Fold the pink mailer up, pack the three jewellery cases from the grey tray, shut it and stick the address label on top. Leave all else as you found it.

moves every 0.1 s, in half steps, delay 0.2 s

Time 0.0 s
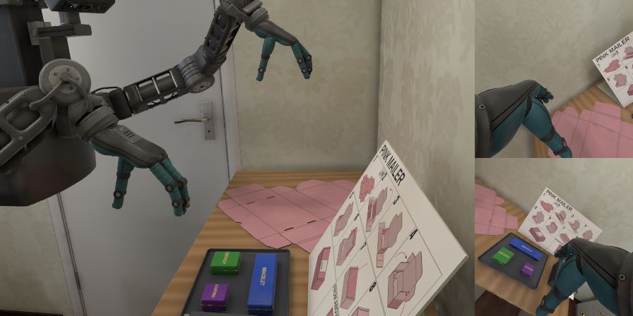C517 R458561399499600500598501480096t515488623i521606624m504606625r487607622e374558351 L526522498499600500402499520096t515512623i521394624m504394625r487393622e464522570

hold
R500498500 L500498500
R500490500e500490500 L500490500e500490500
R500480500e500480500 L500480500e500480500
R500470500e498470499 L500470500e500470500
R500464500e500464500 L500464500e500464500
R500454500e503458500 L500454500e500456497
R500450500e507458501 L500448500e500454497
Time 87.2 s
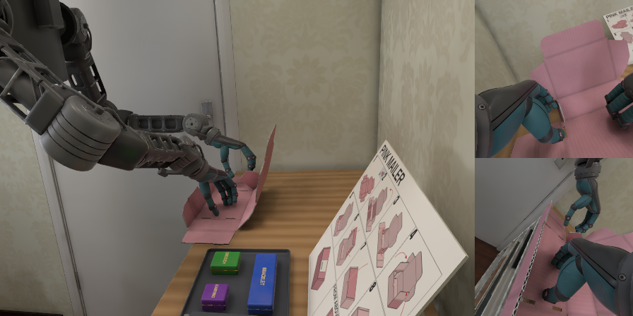C517 R479612506527596489543498590052t514513625i521581625m504579625r487581621e430532410 L493599547518594471403522511043t515483624i521424626m504424625r488423622e374553588

Ri502503501 L477468502522534505500t500499500i500501500m500501500
Rt503501500 L480472496519536502500t500496500i500503500
L484480492514538499500t500499500i500501500e522472539
Ri501503501 L489488494508528499500
L495496496503514500500
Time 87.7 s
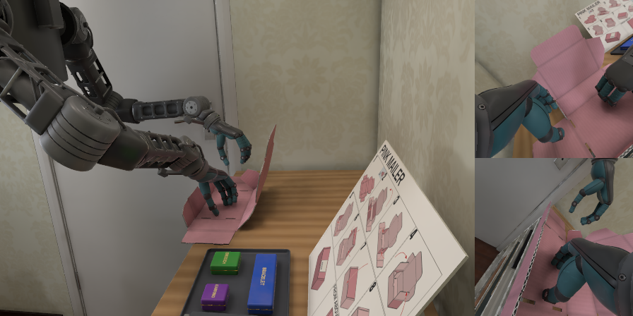C517 R479612506527596489543498590052t515513624i521581626m504579625r487581621e430532410 L488591549510598486410515541039t515480624i521426626m504425625r488424622e379546601

Rt503502500i501502500
hold
hold
Le494512485
Rt504503501i501501501 Le488526464
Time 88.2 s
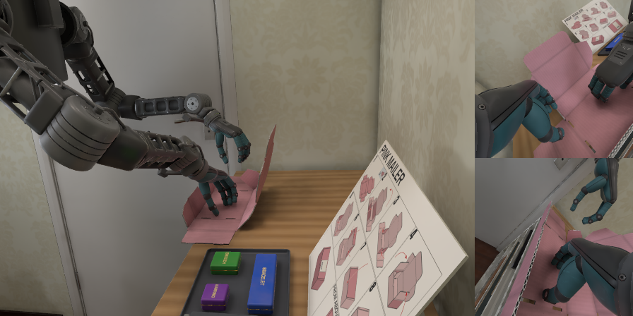C517 R479612506527596489543498590052t515513624i521581625m504579625r487581621e430532410 L488590549510599486413515547040t515481624i521425626m504425625r488424622e380545602

L497502500e484534448
Ri501500501 Le484534440
Le487532437
L497502500e489528441
Le493516461
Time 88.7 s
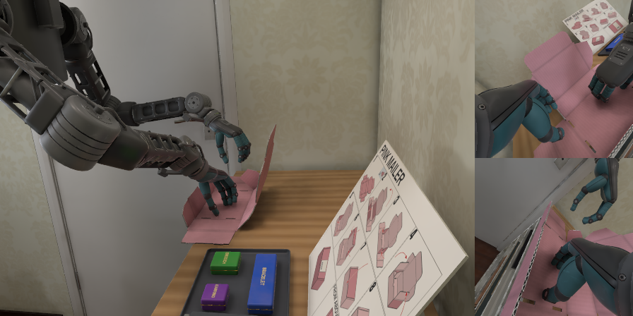C517 R479612506527596489543498590052t515513625i521580626m504579625r487581621e430532410 L488590549510599486413515547040t515481624i521425626m504425625r488424622e376552590

Rt504504500 L497502500
hold
Ri502499500
hold
Lr500501500
Rt504504499 L497498495503512500500
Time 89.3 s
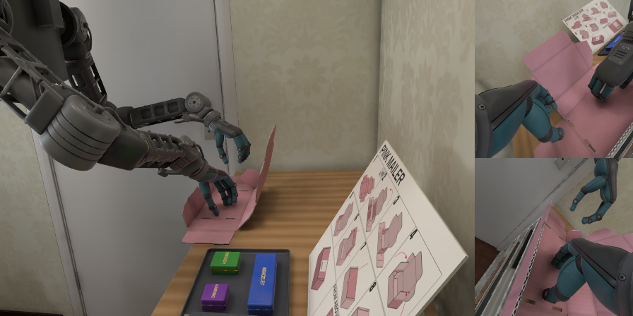C517 R479612506527596489543498590052t515513625i521581625m504579625r487581621e430532410 L488590549510599486413515547040t515481624i521425626m504425625r488424622e375554585

Rt504505499i501498501 L495496488507528498500i500501500
L496494486508538496500t500499500m500501500r500501500
L496496483508540496500t500500501m500499500
L497496485508540496500t500495500i500503500m500501500
L497498482507540495500t500499500i500501500m500499500r500501500
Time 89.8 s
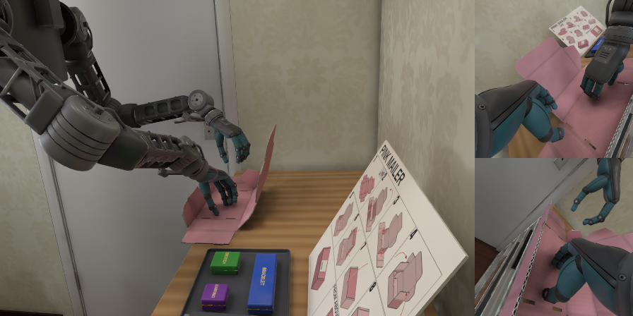C517 R479612506527596490543497590050t515514624i521580626m504579625r487581621e430532410 L487589546509599489426514566039t515481624i521426626m504426625r488425622e380552590

Ri501498500 L497498485505540497500m500502500
L497498485507538495500t500501500
Rt503504501 L500498487508538494500
L500500487508538491500r500501500
L503500490509538489500e528494500
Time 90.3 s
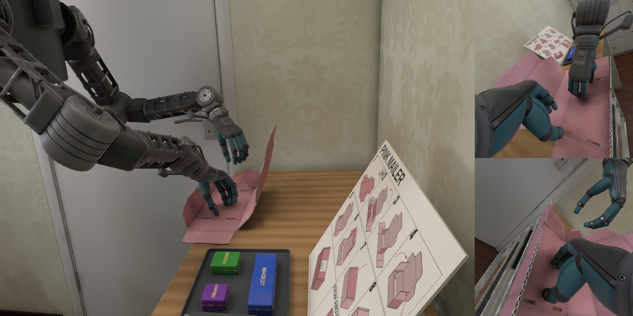C517 R479612506527596490543498590050t515514624i521580625m504579625r487581621e430532410 L487589542511599492454512588037t515479624i521427626m504427625r488426622e388548594

Ri500497500 L504502493510536488500
L507506498510534485500
Rt503503500 L509508505511532480500
L512508507509530476500
L514510509510530475500
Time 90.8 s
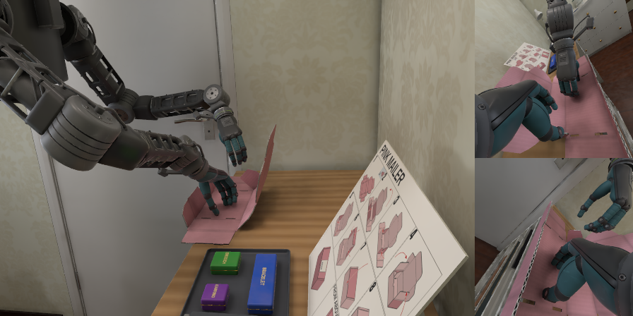C517 R479612506527596489543499590050t515514625i521580625m504579625r487581621e430532410 L490589542521598496485508599037t515479624i521427626m504427625r488427622e394546595

Ri501497501 L512510507511526478500
Rt504503500 L512508507508522481500
L506508505506516487500
Ri502497500 L502506504503510490500
L500504500502506494500
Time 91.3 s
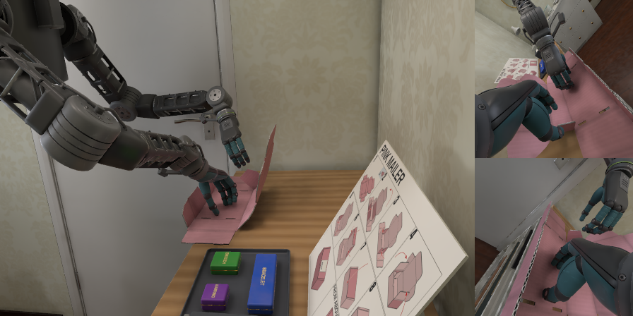C517 R479612507527596489543498590050t515514625i521580626m504579625r487581621e430532410 L494591544538592496507501600037t515479624i521427626m504427625r488427622e396545596

L499502502
hold
hold
Ri501496500
hold
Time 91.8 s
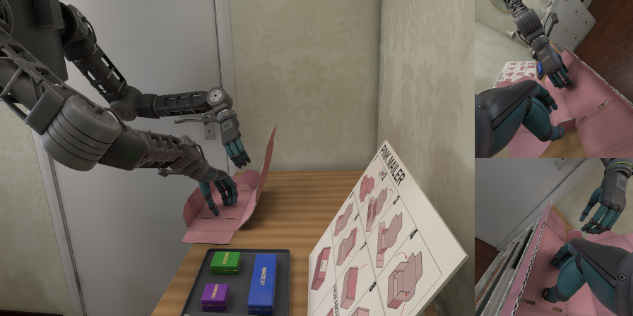C517 R479612506527596489543498590050t515514624i521580625m504579625r487581621e430532410 L494591544540591496510500600037t515479624i521427626m504427625r488427622e396545597

hold
hold
Rt503503500 L497502497
hold
L497502497
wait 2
L507526498
L517550496t500496500i500504500m500504500r500504500
L517566496t501492499i500505499m500502500
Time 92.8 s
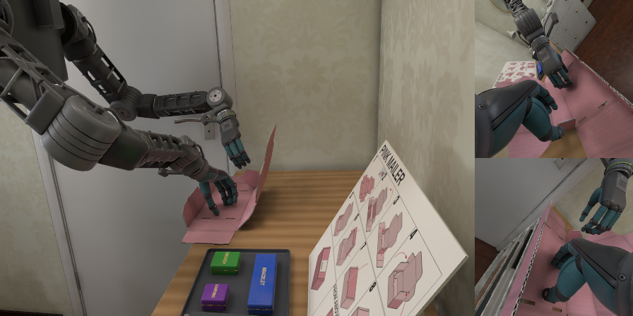C517 R479612507527596489543498590051t515514624i521580625m504579625r487581621e430532410 L495593544540591496510500600037t515479624i521427626m504427625r488427622e396545596

Ri500496501 L510562498t500496500i500503500m500503500
L501542498t501491498i500506499m500502499
Lt500501500i500499500m499500500
Li500499500m500501500
Lt499502501i500500501m500503501r500502500
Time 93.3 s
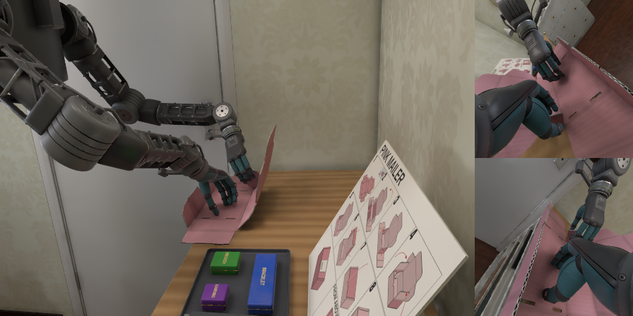C517 R479612507527596490543498590050t515514624i521579626m504579625r487581621e430532410 L498604543540591496510500600023t516471623i521434625m504431625r488431622e399547591

Rt503504500i501497500 Lt500495499i500504499m500501500
Lt500499500i500502500m500502500
Lt501491498i499505499m500503499
Ri501497499 Lt500500501i500501501m500504500r500503500
L498502499t500495499i500503499m500502499
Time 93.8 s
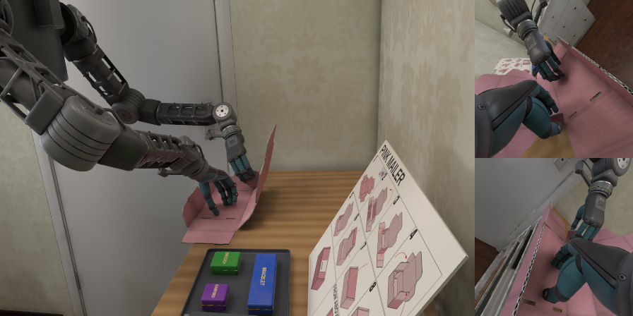C517 R479612507527596490543498590050t515514624i521579626m504579625r487581621e430532410 L498604543540591496510500600021t516470623i521435625m504433625r488433622e399547591

Lt499503501i500499500m500501500
Lt500493499i500505499m500502500
Rt504503500i502496500 Lt499501501i500501501m500503501r500502500
L497500497t500495499i500502500m500501500
Ri502495501 Lt500503501i500498501
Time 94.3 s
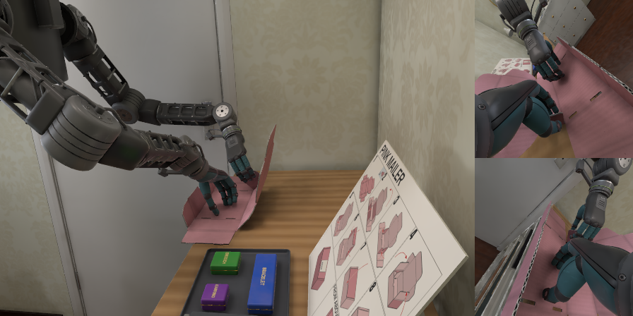C517 R479613506527596489543499590050t515514624i521580625m504579625r487581621e430532410 L498604543540591496510500600012t515465623i521439625m504437625r488436622e399547591

Ri501495501 Li500499500m500501500
hold
R493526489 Lt500499500i500502500m500500501r499503500
Lt501488497i500507498m500502499
Lt500495499i500502500m500501500r500502500
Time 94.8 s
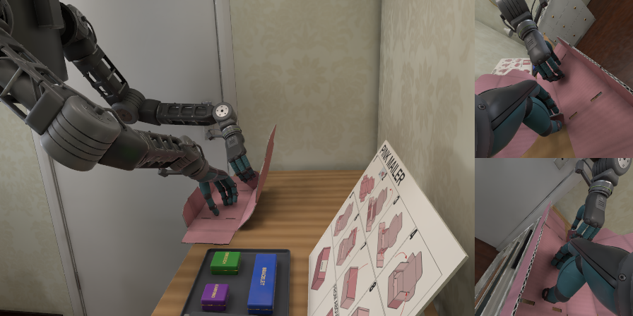C517 R479612506527596489543498590050t515514624i521580625m504579625r487581621e430532410 L498604543540591496510500600014t515467624i521438625m504438625r488438622e399547591

Lt501486495i500507497m500505498
L497502497t501486494i499507497m500506498r500503500
Rt503504501 Lt502479490i499512495m500508497
Lr500504500
Rt502504501 Li500512496r501505498
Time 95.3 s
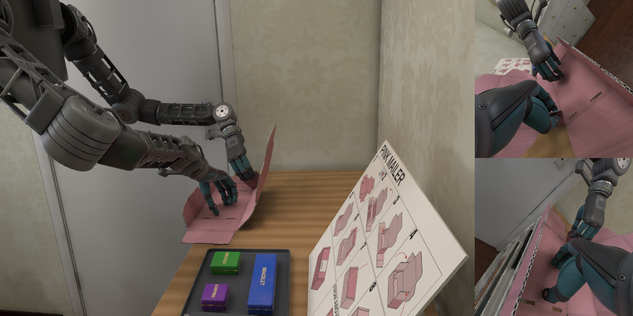C517 R479612506527596489543498590050t515514624i521580626m504579625r487581621e430532410 L497604542540591496510500600000t516457621i520444623m504442624r487441622e399547591

Lr501506498
Lt503481491i499512495m501507497
Rt502503500i500495500 Li499513495r500505498
Rt502503499 Lt503480491
hold
hold
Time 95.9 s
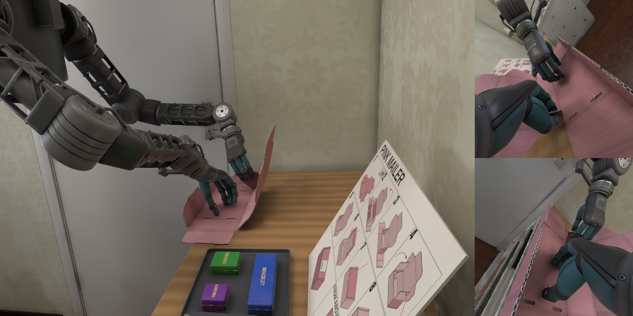C517 R479612507527596489543498590050t515514625i521580626m504579625r487581621e430532410 L497604542540591496510500599000t516457621i521445624m504443624r487442622e399547591

hold
L488508498500494500500
L478516495500488500500
R495528488t503504500 L471524494500484500500
Ri501496499 L473528496500484500500
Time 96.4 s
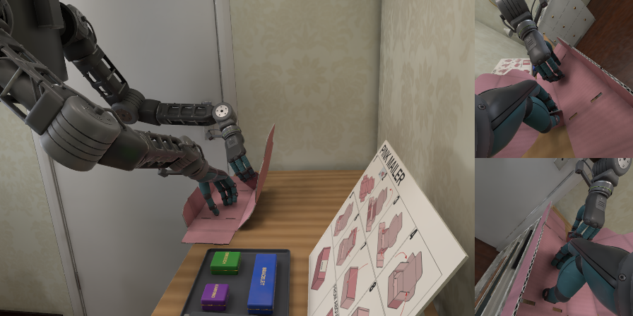C517 R479612507527596490543498590050t515514624i521579626m504579625r487581621e430532410 L496605542541591497508500600000t516457622i521445624m504443624r487442622e396547591

L475532495500484503500
L481532492500486503500
L487524494499490502500i498514493m500506498r501503499
hold
Ri502495501 L496508499
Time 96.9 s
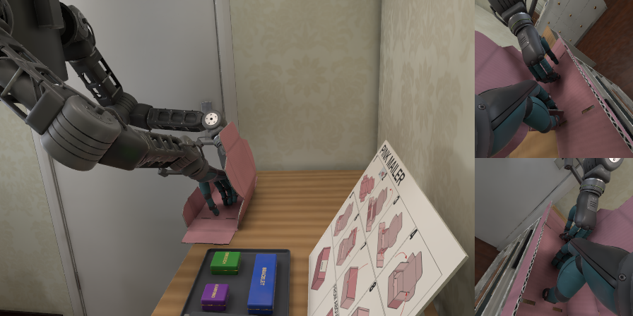C517 R479613506527596489543499590050t515514624i521580625m504579625r487581621e430532410 L492610541541591502495500600000t516456622i521444625m504444623r487445621e390550591

L496508499502500501500
Rt504504501
Rt503504501
R493528489i501495500 Li501516493r500501500
Ri501495500
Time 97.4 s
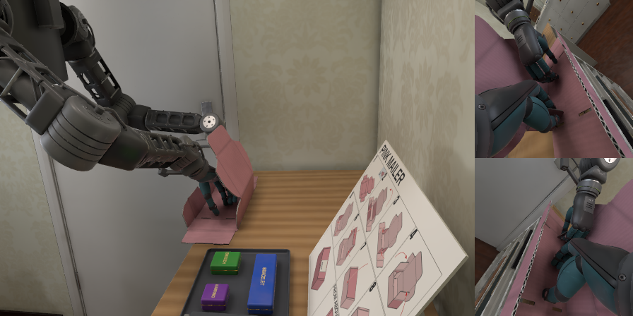C517 R479612506527596489543498590050t515514624i521580625m504579625r487581621e430532410 L491611541541591503494500600000t516456622i519443624m504444624r488445621e390550591

L496514499
L496522499
Rt503504500 L496528499
L496528499
L494530501
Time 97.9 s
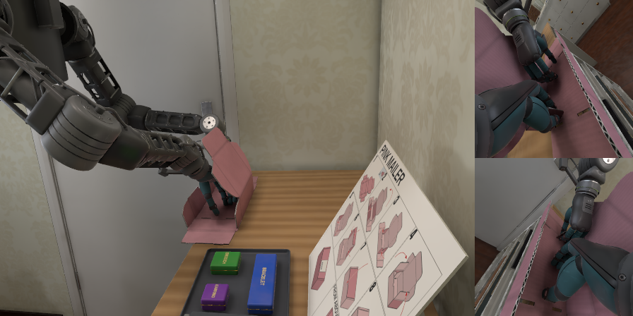C517 R479612507527596489543498590050t515514625i521579625m504579625r487581621e430532410 L491612541541591502494500600000t516456622i520444624m504444623r488445621e390550590

L494530501t502480490i500513495r500502499
Rt503504499i500496500
hold
hold
Rt503505500
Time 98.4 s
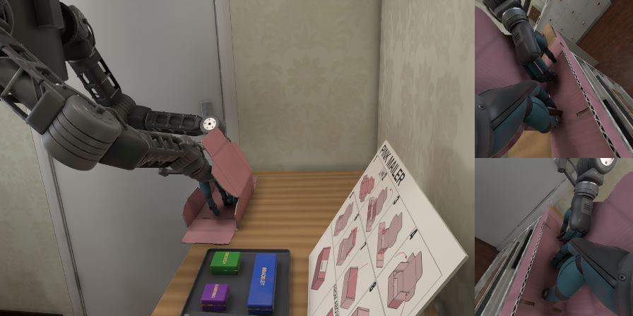C517 R479612507527596489543498590051t515513624i521579625m504579625r487581621e430532410 L492612541542591502494501600000t516457622i520444624m504445623r488446620e390550590

R491496498500502500500t503506500i501497501 L493532502
R480478496501508498500
R468462497509512495500t500501500i500499500r500499500
R471462494518518491500t498497500i500502499
R478468495524522486500
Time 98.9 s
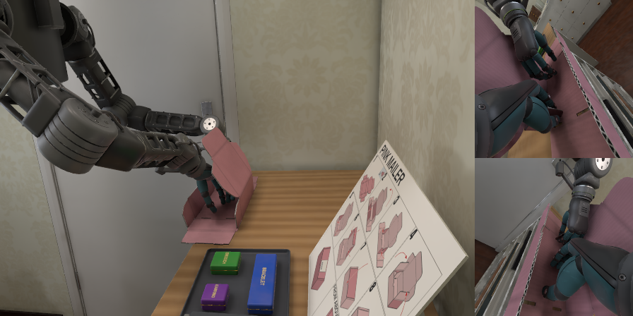C517 R476609507528596491547495588044t517518624i522576626m504579625r487581621e427534407 L492612541542591502494501600000t516457622i520444624m504445623r488446620e390550590

R485476496527526486500i500502500
R488482495527526486500t499500500m500499500r500499500
R489486494527526486500
R489488494527526483500i500499500e434536495
R489488494525526482500e435534501
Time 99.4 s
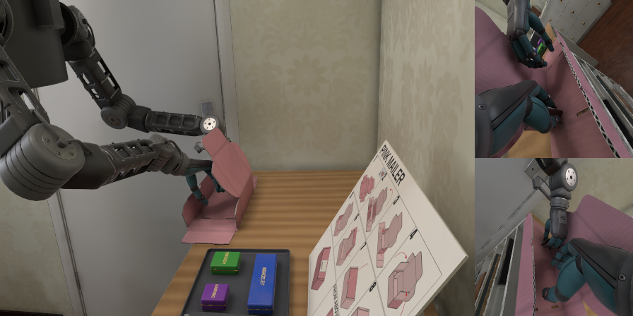C517 R472602506539592506563468570048t515515624i521579626m504578625r487579621e412543401 L492612541542591502494501600000t516457622i520444624m504445623r488446620e390550590

R492486494524526483500r500499500e434534508
R493488496524526483500e435534516
R494490495522528482500t500501500m500499500
R495490496521528481500
R497488497518530481500t500502500i500499500r500499500
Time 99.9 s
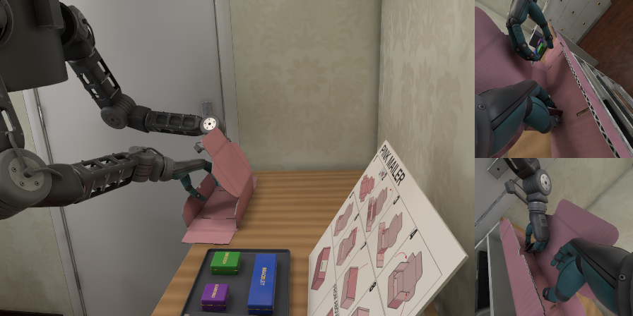C517 R471598506553584514570448548047t515516624i521578625m504578625r487579621e396551404 L492612541542591502494501600000t516457622i520444624m504445623r488446620e390550590

R500488497518530481500t500501500
R501488498517530480500t500501500
R505488497514532480500
R508486499512532479500i500499500m500499500r500499500
R518482497512532479500
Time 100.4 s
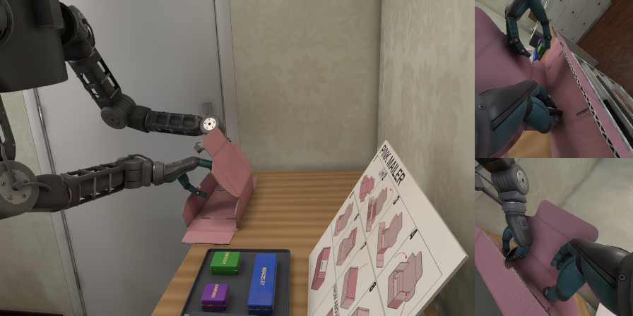C517 R473594505571570508568429517045t515517624i521577625m504577625r488578621e387557413 L492612541542591502494501600000t516457622i520445624m504445623r488446620e390550590

R534476494511528483500
R561464488508518491500
R588464482503508500500
R606480476500502510500e556488505
R590500479498498519500m499502500
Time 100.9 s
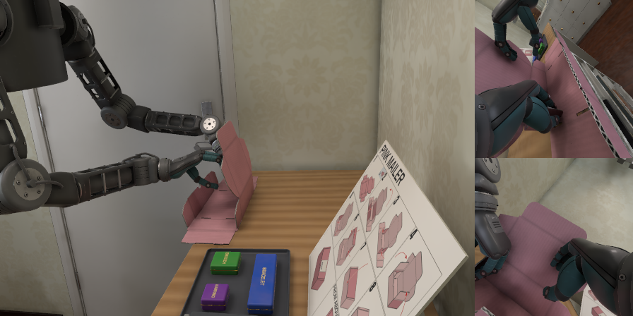C517 R485587503578563500563422501043t515517624i521576625m504575625r488576621e390558423 L492612540542591502494501600000t516457622i520445624m504445623r488446620e390550590

R540506486497494526500r500502501
R484504497497488532500m499503501
R449500502499484536500
R440498497501484537500r500501500
R441500477505488535500m501499500e480494449
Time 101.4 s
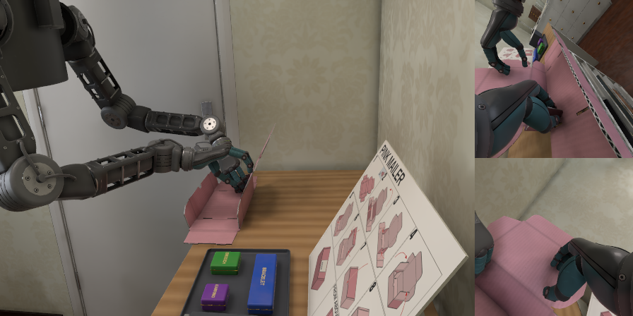C517 R491588501561579504579438507044t515517624i521576625m503577625r488577622e394556420 L492612540542591502494501600000t516457622i520444624m504445623r488446620e390550590

R446502453510494535500e479488434
R454506423517500532500e472482417
R461508409523504532500r500499500e467476411
R466510400524508530500e467468408
R477512411525510529500
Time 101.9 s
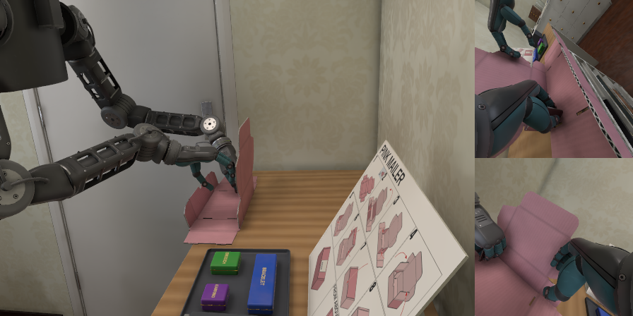C517 R478589488536592516593463505044t515517624i521576625m504576625r488578622e387553402 L492612540542591502494501600000t516457622i520444624m504445623r488446620e390550590

R508522437528512526500
R539532465529514521500
R564540485529516519500
R568546499527516517500
R555554512518514512500
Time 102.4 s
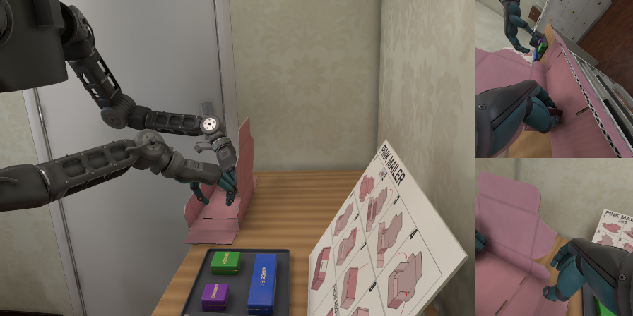C517 R484596475518591538598486487044t515517624i521576625m504576625r488577622e386549393 L492612540542591502494501600000t516457622i520444624m504445623r488446620e390550590

R534556518511508506500
R516548518
R505532512502502501500e510506519
R501518508
hold
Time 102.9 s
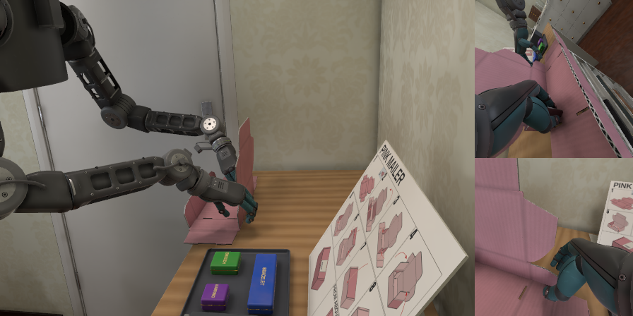C517 R491606479516589544598492481044t515517624i521576625m504576625r488577622e391552402 L492612540542591502494501600000t516457622i520444624m504445623r488446620e390550590

hold
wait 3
R495502496
hold
hold
R497502500
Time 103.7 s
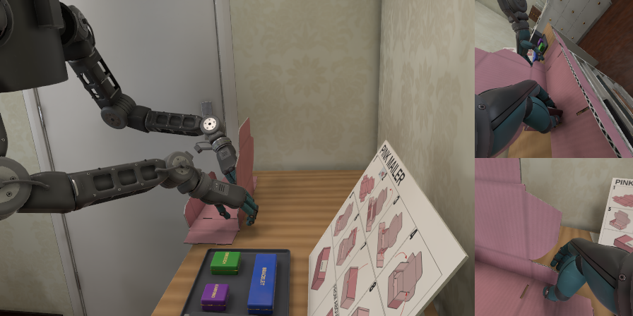C517 R491607479516589543598492480044t515517624i521576625m504576625r488577622e391552403 L492612540542591502494501600000t516457622i520444624m504445623r488446620e390550590

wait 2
Re513492487
R497500500e531478471
Re546468463
Re549464463
R498502499500498500500e551464467
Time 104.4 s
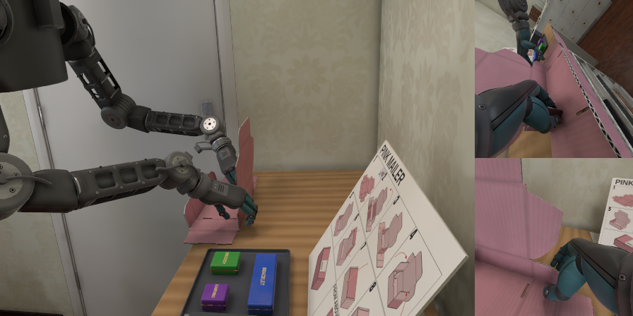C517 R490607479516589543598492480044t515517624i521576625m504576625r488577622e397549398 L492612540542591502494501600000t516457622i520444624m504445623r488446620e390550590

R497500500e550462471
Re550460474
Re551460480
Re550460484
Re543464489
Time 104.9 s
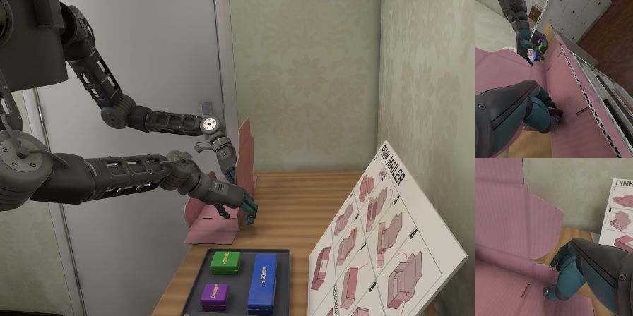C517 R490607479516589543598492481044t515517624i521576625m504576625r488577622e409539391 L492612540542591502494501600000t516457622i520444624m504445623r488446620e390550590

hold
hold
hold
R472502500501498498500
R445504501501498496500e474506484
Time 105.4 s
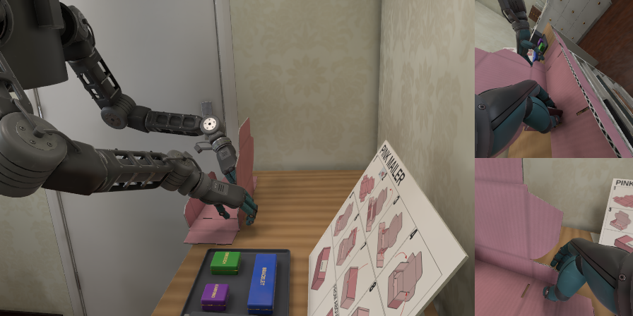C517 R490607479516589543598492481044t515517624i521576625m504576625r488577622e414534390 L492612540542591502494501600000t516457622i520444624m504445623r488446620e390550590

R430504512501498493500
R439500527502500488500
R449500543503500484500
R461502553502498481500
R479502563498500480500e492534548
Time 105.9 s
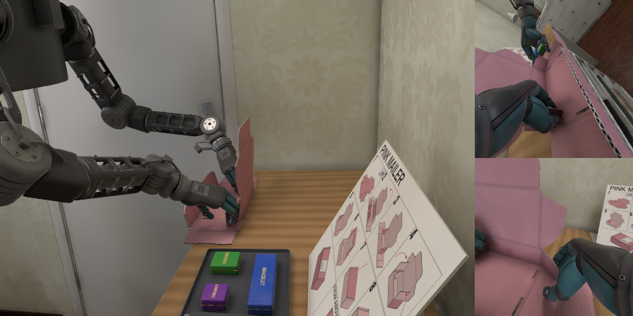C517 R477607484523587544597484481045t515517624i521578626m504576625r488577622e407539389 L492612540542591502494501600000t516457622i520444624m504445623r488446620e390550590

R496502564493504484500i500497500
R511500571489510488500i501497500
R522500567485518490500
R526504544482524490500i502498500
R521506528482526488500
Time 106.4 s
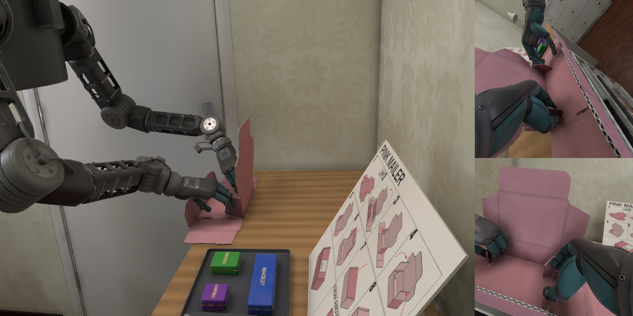C517 R478607499537586536592470476043t515517624i520575625m504576625r488577622e407547406 L492613540542591502494501600000t516457622i520445623m504445623r488446620e390550590

R518506520482528488500i501501500e508516579
R514506517485528487500
R510502510489518491500i500502500m500501500
R503502503
hold
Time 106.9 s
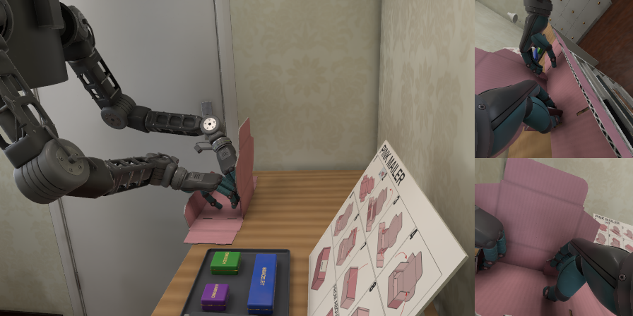C517 R483608504551584515582457462043t515517624i522575625m504575625r488577622e408552424 L492612540542591502494501600000t516457622i520444624m504445623r488446620e390550590

Ri499501500
Rm499502500
hold
Rm499503500
hold
R497502497502498501500
R492498491506490505500m501502501
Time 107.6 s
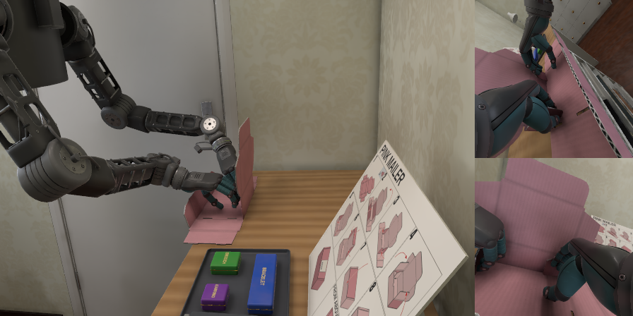C517 R483608504552584514582456463044t515517624i521576625m503576625r488577622e408552425 L492613540542591502494501600000t516457622i520445623m504445623r488446620e390550590

R486496483511480509500
R481494476514474511500
R476494475515472513500
R472494464515474513500
R470492452515474513500m500499499e494464407
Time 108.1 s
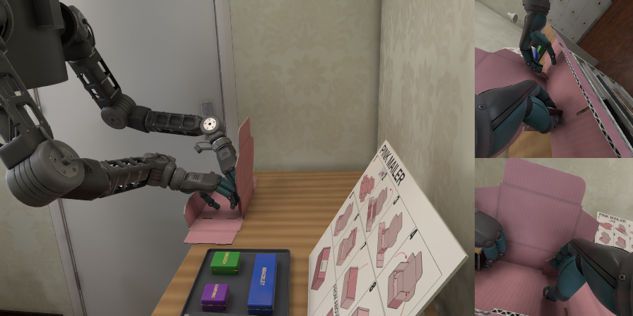C517 R480608501543586527589464471045t515517624i521576625m504578626r488577622e407549411 L492613540542591502494501600000t516457622i520445623m504445623r488446620e390550590

R475488433510474513500e497452399
R486482423500472510500r500499500e502442400
R491470436492472501500t500506500i500497500m500498500e505446419 L490522502
R494456456485474493500t500503500m500497500r500498500 L489514501
R496450471482474488500t501511499i500494499r500498500 L489504501
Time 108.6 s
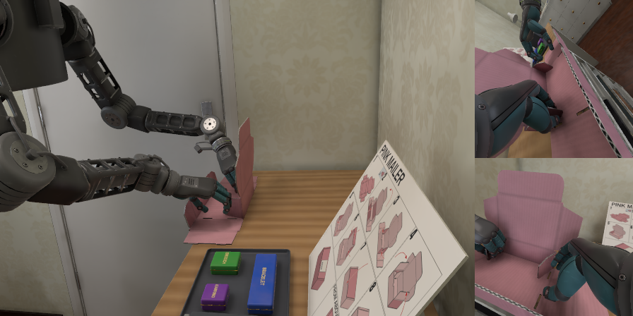C517 R475604487527587541596475491044t515517624i521576625m504577625r488577622e407538387 L492612540542591502494501600000t516457622i520445624m504445623r488446620e390550590

R493452474481474485500t500499500i500499500m499500500 L489496501
R473470483480480483500m500499500 L493496499
R450486495481488482500 Lt502479490i500514494m501506498
R436498502481492482500e478506495
R438500506481494482500t500498500i500502500m500501500r500501500e482510500 L498502499
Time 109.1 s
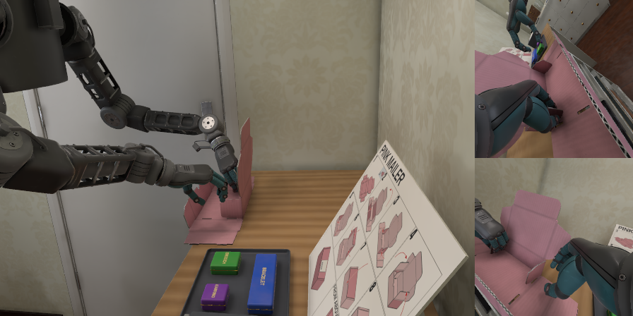C517 R471594480530590532592464515037t515521624i521573625m504574625r488575622e406530378 L490612541541591503494500600000t517456622i520444624m504445624r488446620e389550591

R452504523481500485500e494526523 L501510498
R463510545483506489500t500498500i500503500m500502500r500502500e500544547 L500520500
R475512552486508491500e504546558 L502524501
R481512542488508493500m500502500 L500528503
R487508528491506495500t500499500r500501500 L500532503
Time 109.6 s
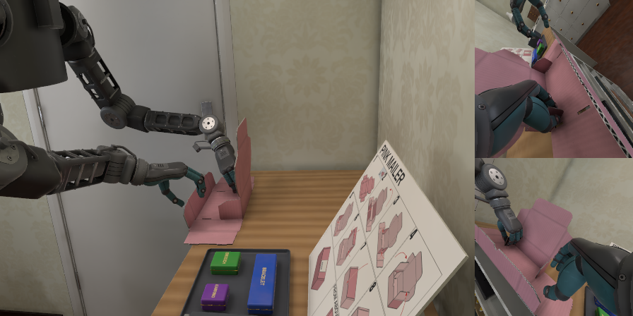C517 R459594485542589519586455522042t515519624i521575625m504575625r488576622e404537385 L490612540541591502494500600000t517457622i522444624m505446624r488447620e389550590

R489506520494504498500 L502534504
R495504509
R497502503
R500500500
hold
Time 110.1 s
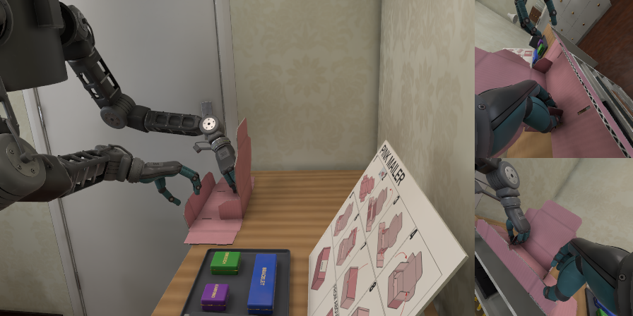C517 R456596491545588512586453522044t515518624i521576625m504577625r488577622e403542391 L491612540541591501494501600000t518457622i522445623m505446624r488447620e390550590

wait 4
R501498498
hold
hold
R500500497
hold
R500504497
R498520496500498500500
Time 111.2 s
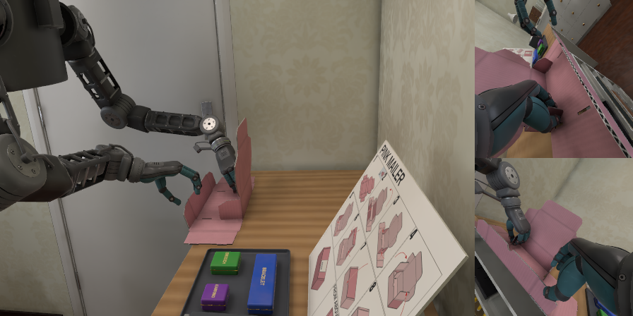C517 R457596491545588512586453522044t515518624i521576625m504577625r488577622e404542391 L491612540541591501494501600000t518457622i522445623m505447624r488447620e390550590

R498540493500496500500
R495552491500496500500
R496550492500496500500e500504503
R498532493e503500503
R501510496498498499500
